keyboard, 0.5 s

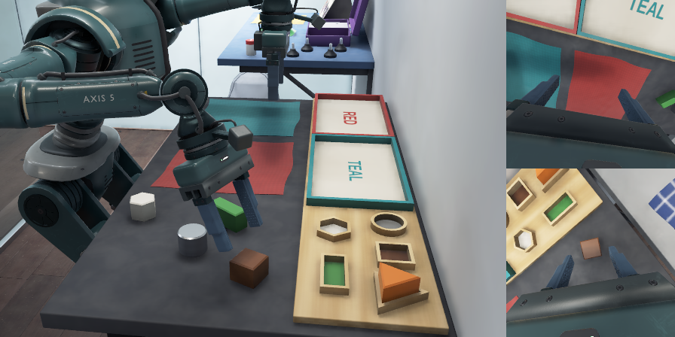R -24 405 647, 34 91 -22, -56 1 -83, 66. L 45 327 1096, 0 100 0, -13 0 -99, 110. Base. Camera 482, 0 43 90, 100 1 0

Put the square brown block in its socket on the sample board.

R> d12 f35 s9 q1
